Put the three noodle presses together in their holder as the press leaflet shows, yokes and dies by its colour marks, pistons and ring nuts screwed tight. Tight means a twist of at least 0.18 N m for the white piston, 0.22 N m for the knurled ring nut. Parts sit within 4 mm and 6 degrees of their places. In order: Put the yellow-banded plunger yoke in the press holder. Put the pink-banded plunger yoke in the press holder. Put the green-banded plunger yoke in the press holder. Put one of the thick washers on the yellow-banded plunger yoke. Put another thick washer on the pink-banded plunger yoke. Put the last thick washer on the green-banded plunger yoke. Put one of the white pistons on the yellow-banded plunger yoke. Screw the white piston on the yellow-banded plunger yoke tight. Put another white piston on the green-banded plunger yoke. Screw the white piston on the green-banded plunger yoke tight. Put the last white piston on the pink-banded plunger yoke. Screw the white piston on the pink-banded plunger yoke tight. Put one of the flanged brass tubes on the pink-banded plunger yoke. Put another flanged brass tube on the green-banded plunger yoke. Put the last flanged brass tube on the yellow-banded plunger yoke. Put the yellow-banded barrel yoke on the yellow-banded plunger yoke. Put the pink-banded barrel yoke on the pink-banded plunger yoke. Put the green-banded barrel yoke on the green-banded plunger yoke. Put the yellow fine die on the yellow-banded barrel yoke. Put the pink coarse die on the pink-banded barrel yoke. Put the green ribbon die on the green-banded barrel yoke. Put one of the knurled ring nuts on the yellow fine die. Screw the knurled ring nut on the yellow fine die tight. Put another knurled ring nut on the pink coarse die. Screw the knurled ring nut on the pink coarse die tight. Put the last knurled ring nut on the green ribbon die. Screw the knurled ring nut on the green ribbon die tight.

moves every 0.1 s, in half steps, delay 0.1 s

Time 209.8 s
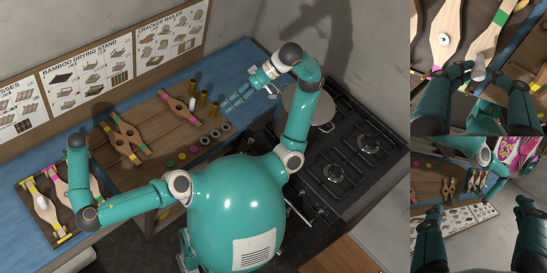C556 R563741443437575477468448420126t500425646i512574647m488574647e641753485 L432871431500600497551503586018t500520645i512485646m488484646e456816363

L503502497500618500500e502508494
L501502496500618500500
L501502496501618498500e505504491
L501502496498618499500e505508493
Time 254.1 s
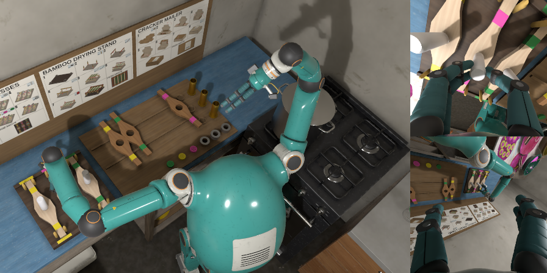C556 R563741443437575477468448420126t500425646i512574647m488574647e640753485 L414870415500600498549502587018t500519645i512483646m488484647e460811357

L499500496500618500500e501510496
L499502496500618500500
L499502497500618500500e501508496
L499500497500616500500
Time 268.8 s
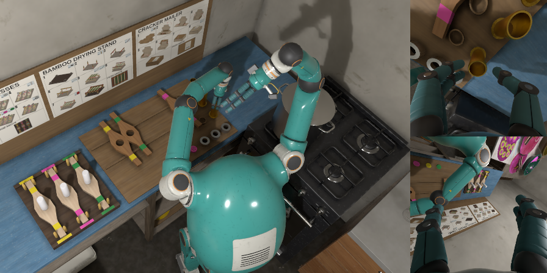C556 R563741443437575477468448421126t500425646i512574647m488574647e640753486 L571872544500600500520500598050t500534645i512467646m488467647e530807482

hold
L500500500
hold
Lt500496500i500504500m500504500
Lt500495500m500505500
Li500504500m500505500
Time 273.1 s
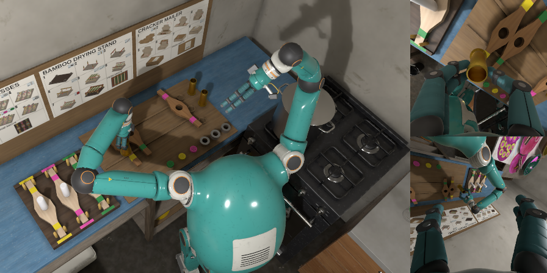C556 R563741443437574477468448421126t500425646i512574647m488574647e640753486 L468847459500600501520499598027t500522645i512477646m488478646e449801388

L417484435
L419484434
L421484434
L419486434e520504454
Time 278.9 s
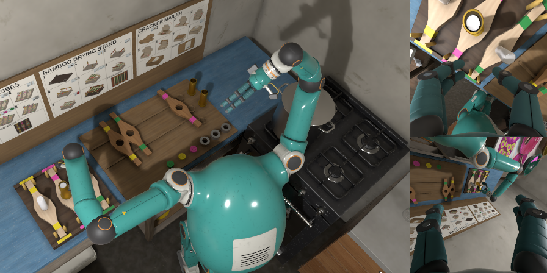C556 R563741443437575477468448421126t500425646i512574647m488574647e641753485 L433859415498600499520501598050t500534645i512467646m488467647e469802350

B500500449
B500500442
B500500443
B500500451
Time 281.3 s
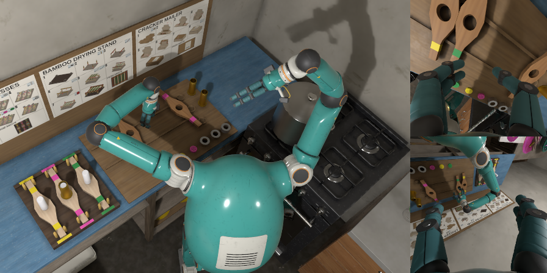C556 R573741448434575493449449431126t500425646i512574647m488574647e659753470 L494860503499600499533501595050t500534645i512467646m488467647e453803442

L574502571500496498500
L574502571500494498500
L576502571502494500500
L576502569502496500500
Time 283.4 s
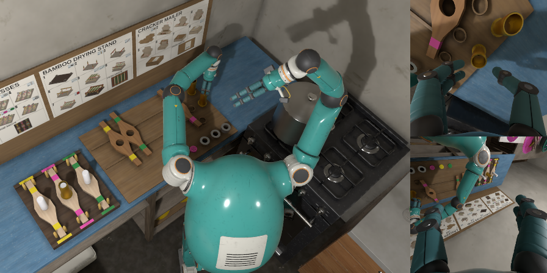C556 R573741448434575493449448431126t500425646i512574647m488574647e659753470 L557864560500600500519500598050t500534645i512467646m488467647e517811498

hold
hold
hold
L498524502
L494548503
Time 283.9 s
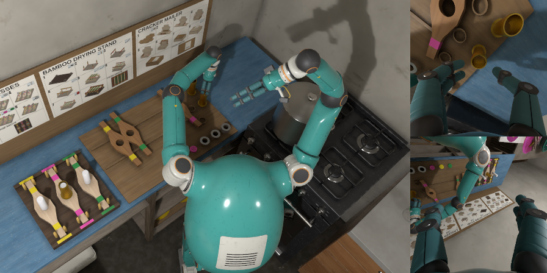C556 R573741448434575493449448431126t500425646i512574647m488574647e659753470 L557864560500600500519500598050t500534645i512467646m488467647e516811498

L496554502
L500544502
L500526500
hold
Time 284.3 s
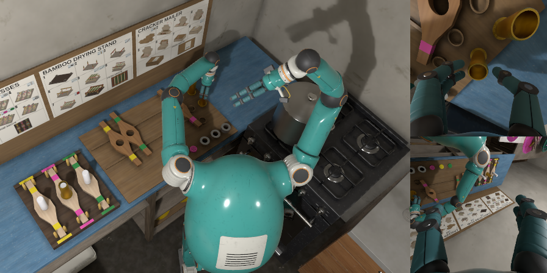C556 R573741448434575493449448431126t500425646i512574647m488574647e659753470 L556875561500600500519500598050t500534645i512467646m488467647e516816498

hold
hold
Lt500495500i500504500m500505500
hold
Lt500495500i500504500m500505500
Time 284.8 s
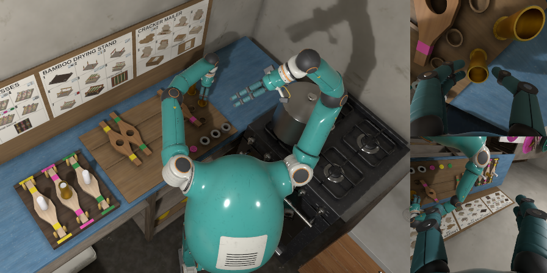C556 R573741448434575493449448431126t500425646i512574647m488574647e659753470 L556876561500600500519500598046t500532645i512469646m488469647e515817498

Lt500495500i500504500m500505500
Lt500495500i500504500m500505500
Lt500495500i500504500m500505500
Lt500495500i500504500m500505500
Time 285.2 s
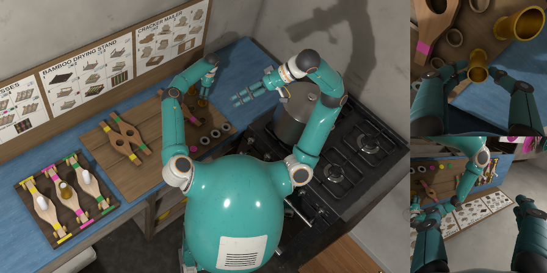C556 R573741448434575493449448431126t500425646i512574647m488574647e659753470 L556876561500600500519500598034t500525645i512473646m488475647e515817498

Lt500498500i500504500m500505500
Lt500501500i500504500m500500499
Li500501501
Lt500492498i500503499m500506499
Lt500485496i500507498m500510498
Li500509497m500511498
Li500509497m500511497
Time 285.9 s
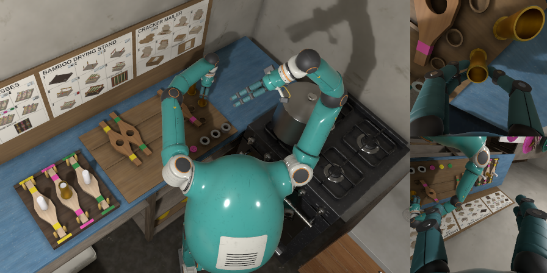C556 R573741448434575493449448431126t500425646i512574647m488574647e659753470 L556876561500600500519500598028t500522645i512477646m488478647e515817498

L500492500i500510497
L500476500
L503460494
L503450484
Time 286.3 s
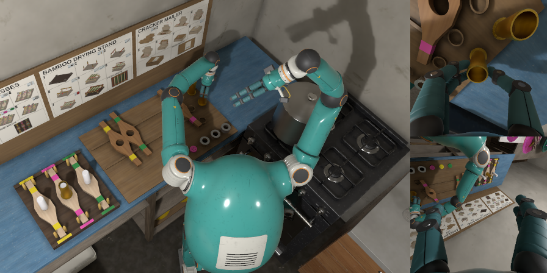C556 R573741448434575493449448431126t500425646i512574647m488574647e659753470 L556872561500600500519500598028t500522645i512477646m488478647e515815498

L504456476t500486495i500510497m500512496
L504472474t500485494i500512496m500513495
L504486480t500483493i500513496m500515495
L503494490
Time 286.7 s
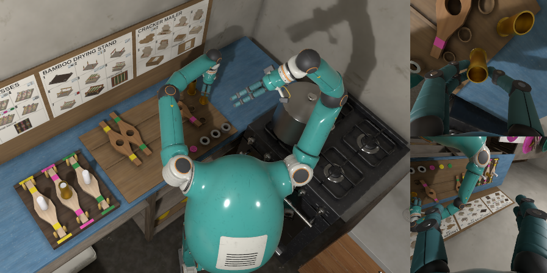C556 R573741448434574493449448431126t500425646i512574647m488574647e659753470 L557864556500600500519500598027t500522645i512477646m488479646e512810497

Lt500483494
hold
hold
B500500505
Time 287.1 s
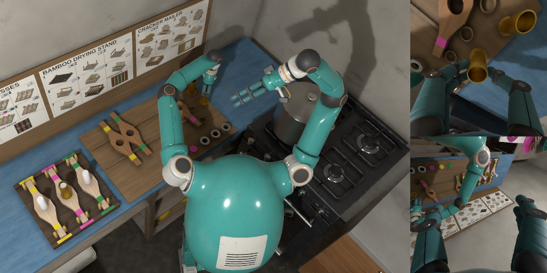C556 R573741448434574493449448431126t500425646i512574647m488574647e659753470 L557864555500600500519500598027t500522645i512477646m488479646e511810497

B500500520
B500500537
B500500549
B500500552
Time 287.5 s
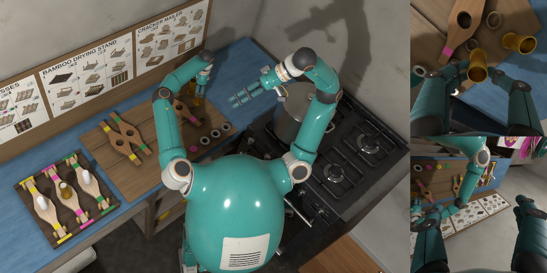C556 R570741446434574488455448427126t500425646i512574647m488574647e655753474 L545864552500600500511500599027t500522645i512477646m488479646e506810492

B500500545
B500500531
hold
hold
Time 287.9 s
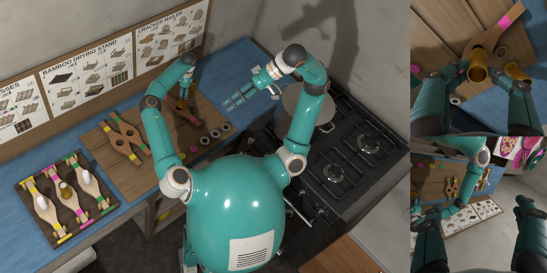C556 R565741444436575480464448422126t500425646i512574647m488574647e645753482 L528864546500600500499500600027t500522645i512477646m488479646e495810480

hold
hold
hold
L483494479
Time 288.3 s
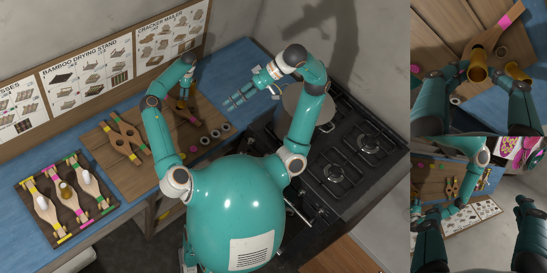C556 R565741444436575481463448423126t500425646i512574647m488574647e645753482 L529864546500600500500500600027t500522645i512477646m488479646e495810480

L466490457
L449486440
L440484427
L435482421
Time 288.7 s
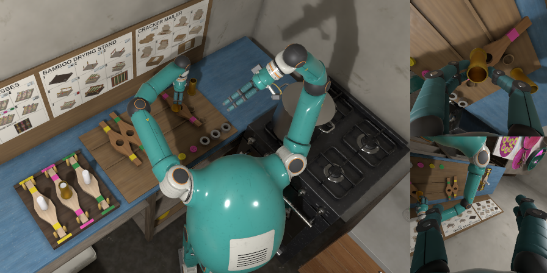C556 R565741444436574481463448423126t500425646i512574647m488574647e645753482 L520862536500600500500500600027t500522645i512477646m488479646e484808475

L434482419
L434482419
L432480418
L432480418
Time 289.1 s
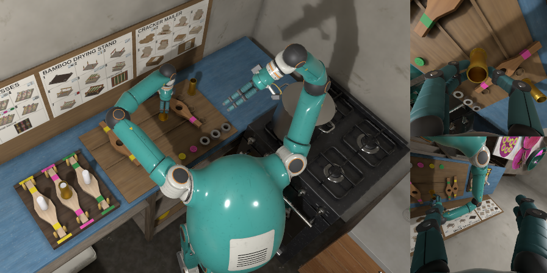C556 R565741444436574480463448423126t500425646i512574647m488574647e645753482 L505858518500600501500499600027t500522645i512477646m488479646e466806459

L434482419
L434480419
L434480419e463486404
L434480419498500499500e470486402
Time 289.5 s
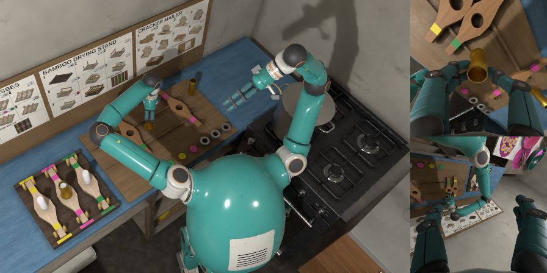C556 R565741444436574480463448423126t500425646i512574647m488574647e645753482 L490854500500600501500499600027t500522645i512477646m488479646e454804439

L435482421e476492402
L433482421e484492402
L434482419
L434480419
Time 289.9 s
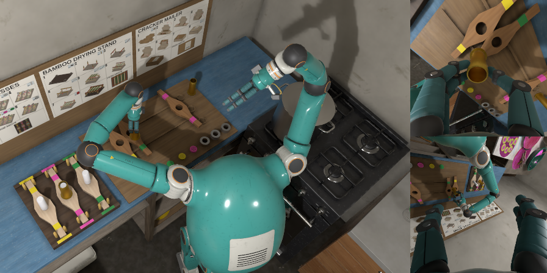C556 R565741444436574480463448423126t500425646i512574647m488574647e646753482 L476850482500600500500500600027t500522645i512477646m488479646e448801416

L434480419
L431480420
L433482421
L434482419
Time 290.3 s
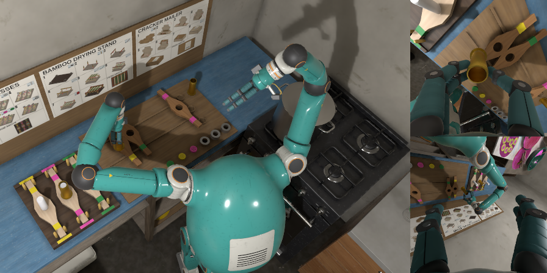C556 R565741444436574480463448423126t500425646i512574647m488574647e645753482 L461846464500600500500500600027t500522645i512477646m488479646e449800394

L433482421e522506423
L433480421e524510430
L435482421e526508437
L435482421e526506445
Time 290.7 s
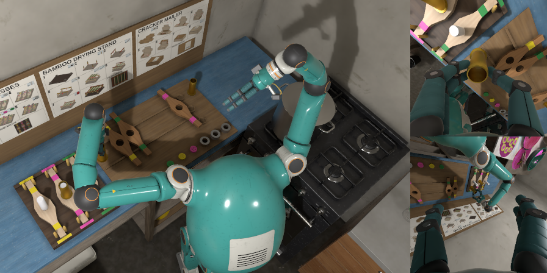C556 R565741444436574480463448423126t500425646i512574647m488574647e645753482 L446842446500600500500500600027t500522645i512477646m488479646e454801376

L440484427e524506453
L454500443t500484494i500512497m500516495
L471512465
L486510484
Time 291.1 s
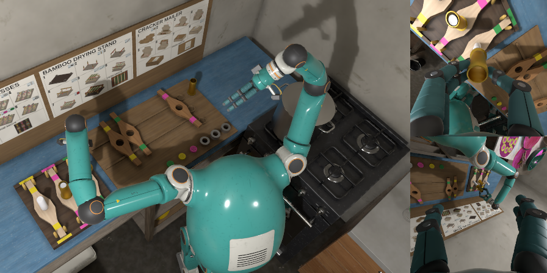C556 R565741444436574481463448423126t500425646i512574647m488574647e645753482 L434841431500600500500500600027t500522645i512477646m488479646e459803366

hold
hold
hold
hold
hold
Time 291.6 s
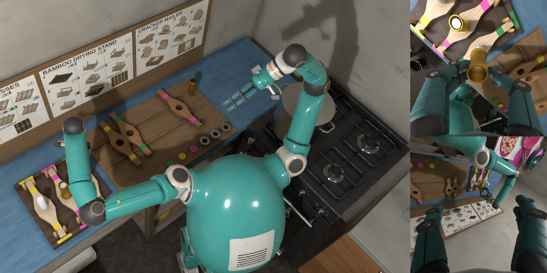C556 R565741444436575481463448423126t500425646i512574647m488574647e645753482 L433842430500600500500500600027t500522645i512477647m488479646e460803364

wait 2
L500512506
L497526510498500501500
L498530506
L499528502
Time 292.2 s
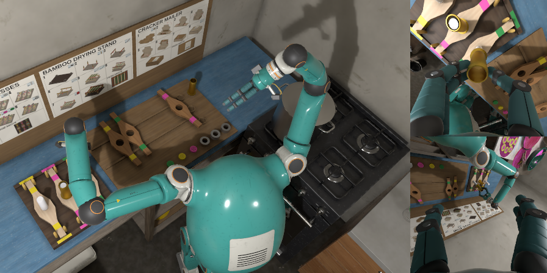C556 R565741444436575481463448423126t500425646i512574647m488574647e645753482 L433845432499600499500501600027t500522645i512477647m488479646e460802365

L500530500
L500538500
L500552500e500508494
L500562500e499510496
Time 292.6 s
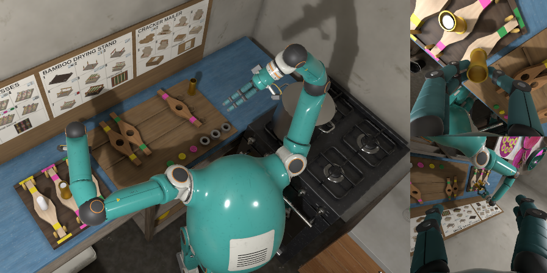C556 R565741444436575481463448423126t500425646i512574647m488574647e645753482 L433854432499600498500502600027t500522645i512477647m488479646e460802364

L500560500
L500554500
L500540500
L500530500
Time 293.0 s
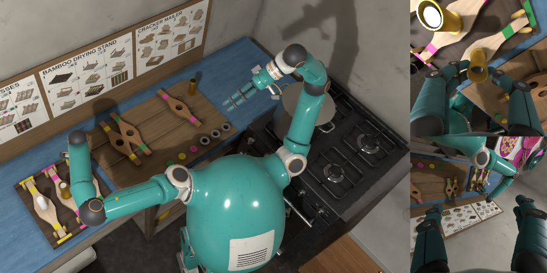C556 R565741444436575481463448423126t500425646i512574647m488574647e645753482 L433866432499600498500502600027t500522645i512477647m488479646e460803364

L500516500
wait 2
Lt500488496i500509498m500512496
Lt500496499i500503499m500504499
Lt500501500i500499500m500499500
Lt500502500i500498500m500498500
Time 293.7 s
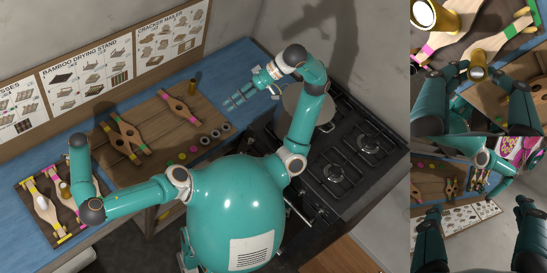C556 R565741444436575481463448423126t500425646i512574647m488574647e645753482 L433869432499600499500501600029t500523646i512476647m488478647e460803364

Lt500503500i500497500m500497500
Lt500504500i500496500m500496500
Lt500509500i500491500m500490500
Li500493500m500492500
hold
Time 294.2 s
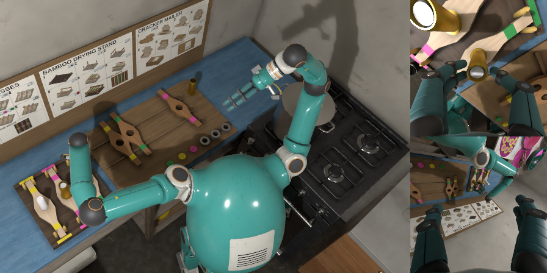C556 R565741444436575481463448423126t500425646i512574647m488574647e645753482 L433869432499600499500501600044t500531646i512470647m488470647e460803364

hold
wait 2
L500496500
L499474502
L502454501
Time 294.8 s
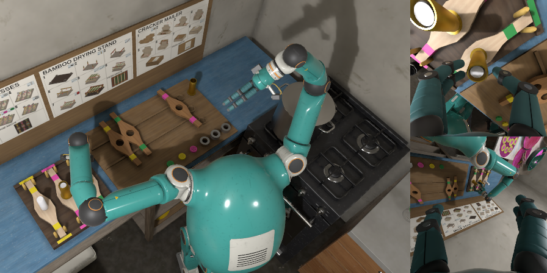C556 R565741444436575481463448423126t500425646i512574647m488574647e645753482 L433868432499600498500502600050t500534646i512467647m488467647e460803364

L509452498e502504494
L516462496e502506492
L511478497
L504494499
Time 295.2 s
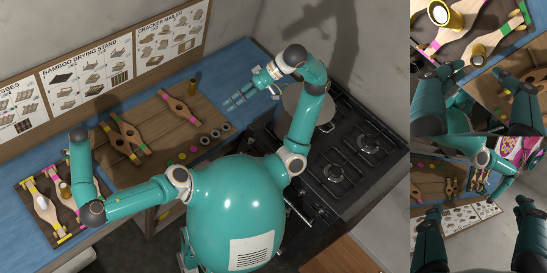C556 R565741444436575481463448423126t500425646i512574647m488574647e646753482 L435859432499600499500501600050t500534646i512467647m488467647e461803363

hold
hold
B500500499
B500500491
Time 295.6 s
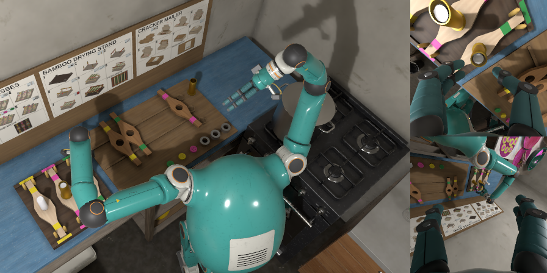C556 R565741444436575481463448423126t500425646i512574647m488574647e646753482 L435859432499600499500501600050t500534646i512467647m488467647e461803363

B500500478
B500500463
B500500449
B500500439
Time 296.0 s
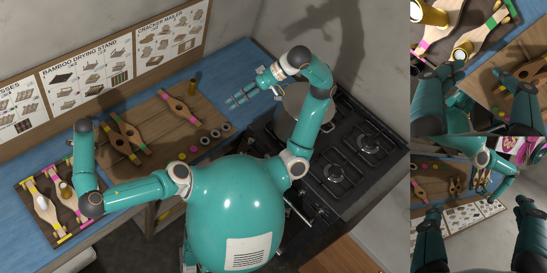C556 R569741446435575486457448426126t500425646i512574647m488574647e650753478 L438859444499600499508501600050t500534646i512467647m488467647e458803371

B500500433
B500500432
B500500434
B500500440
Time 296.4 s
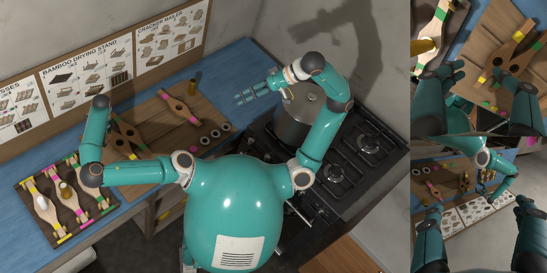C556 R578741449433574500443448436126t500425646i512574647m488574647e664753464 L449859474499600499528502596050t500534646i512467647m488467647e454803397

B500500449
B500500462
B500500476
B500500490
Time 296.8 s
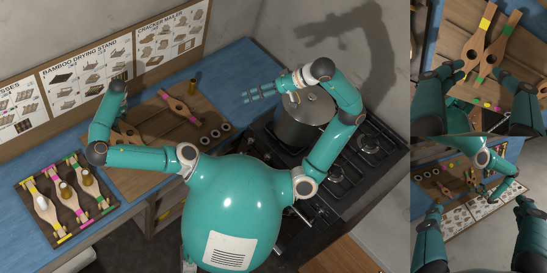C556 R584741450434574509434448445126t500425646i512574647m488574647e673753451 L461859493498600499542502591050t500534646i512467647m488467647e455803419

hold
hold
L517500519500498500500 B500500500
L539502540500494500500
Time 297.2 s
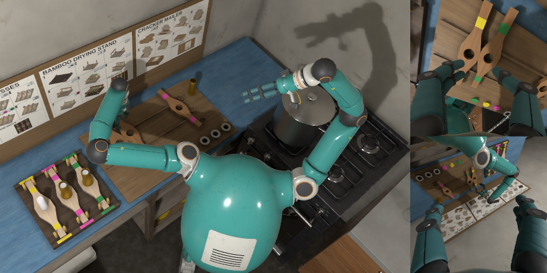C556 R585741450434575510434448446126t500425646i512574647m488574647e674753450 L462859494498600499542501591050t500534646i512467647m488467647e455803421

L554502558500490500500
L564502568500490500500
L571502573500490500500
L573504575500488500500
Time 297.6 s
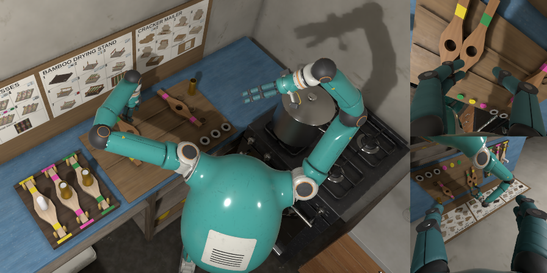C556 R585741450434575510434448446126t500425646i512574647m488574647e674753450 L475859508498600499536502593050t500534646i512467647m488467647e455802435

L576504577502488500500
L573502575502488500500
L571502575502488500500
L573502575502488500500
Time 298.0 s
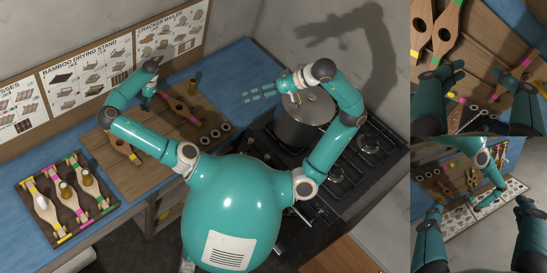C556 R585741450434575510434449446126t500425646i512574647m488574647e674753450 L491860525499600499527501596050t500534646i512467647m488467647e458802456

L573502575502490500500e543498588
L572502577502490500500e551496587
L572500577502488500500e554506584
L574504577500488500500e560510579
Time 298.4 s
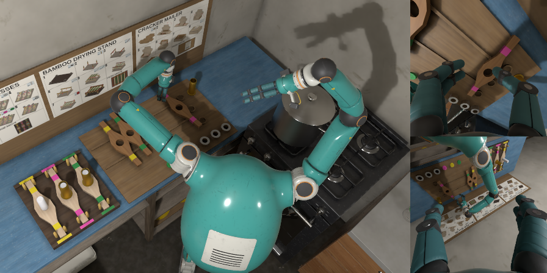C556 R585741450434575510434449446126t500425646i512574647m488574647e674753450 L507860542499600499519501598050t500534646i512467647m488467647e468802476

L571504575502488500500e567504576
L574502577502488500500
L573502575502490500500
L573504575502490500500
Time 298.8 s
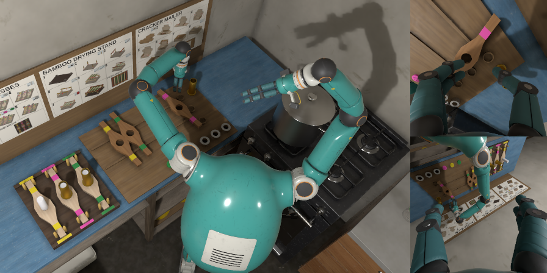C556 R585741450434575510434449446126t500425646i512574647m488574647e674753450 L524861559500600499510501600050t500534646i512467647m488467647e483804494

L571502575502488500500
L566504568502490500500
L549514551502492500500
L530520534
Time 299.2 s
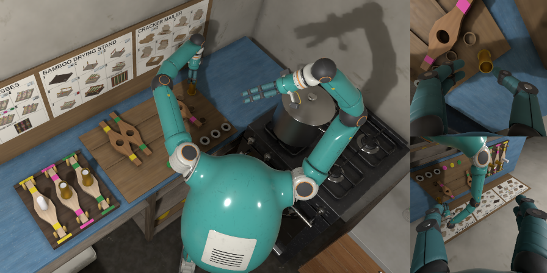C556 R585741450434575510434448446126t500425646i512574647m488574647e674753450 L539862574500600499502501600050t500534646i512467647m488467647e504807507

L513514516502498502500
L503506504
hold
hold
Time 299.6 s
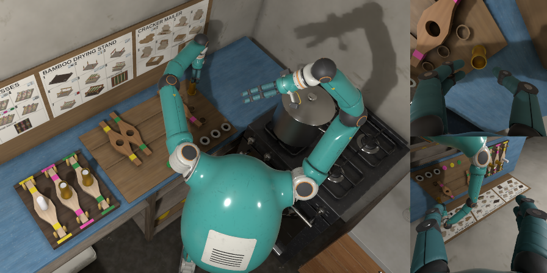C556 R585741450434575510434448446126t500425646i512574647m488574647e674753450 L541864577500600500500500600050t500534646i512467647m488467647e511809510

L498524502
L497548505
L496554503
L498544500
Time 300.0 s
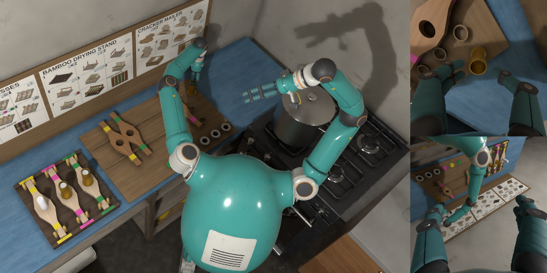C556 R585741450434575510434448446126t500425646i512574647m488574647e674753450 L541871578500600500500500600050t500534646i512467647m488467647e511812510

L500524500
L500508500
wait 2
Lt500496500i500505500m500504500
Lt500495500m500505500
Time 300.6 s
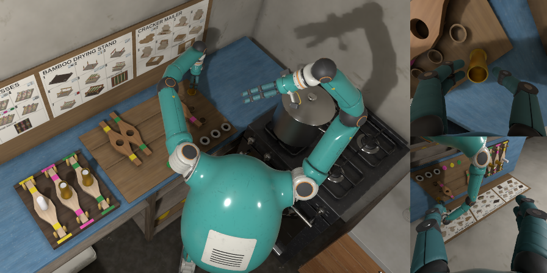C556 R585741450434574510434448446126t500425646i512574647m488574647e674753450 L541876578500600500500500600050t500534646i512467647m488467647e510815510

Lt500495500i500506500m500505500
Lt500495500i500506500m500505500
Lt500495500i500506500m500505500
Lt500495500i500506500m500505500
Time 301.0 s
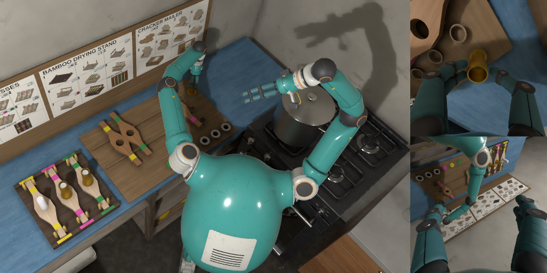C556 R585741450434575510434448446126t500425646i512574647m488574647e674753450 L541876578500600500500500600038t500528646i512473647m488473647e510815510

Lt500495500i500506500m500505500
Lt500497500i500501500m500505500
Lt500500499m500505500
Lt500493498i500507498m500504499
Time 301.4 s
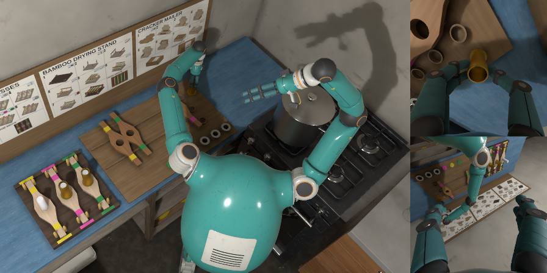C556 R585741450434575510434448446126t500425646i512574647m488574647e674753450 L541875578500600500500500600031t500525646i512477647m488478647e510815510

Lt500486495i500512496m500508497
Lm500508497
L500496500i500511497m500509497
L500476498t500487496
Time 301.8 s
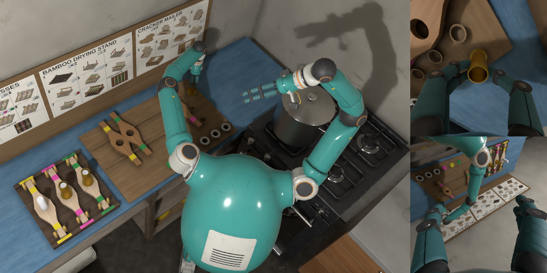C556 R585741450434575510434448446126t500425646i512574647m488574647e674753450 L541876578500600500500500600028t500523645i512478647m488479647e510815510

L503456491
L510454462
L519464430t500486496m500510497
L522474415500500498500t500485495i500513496m500511496
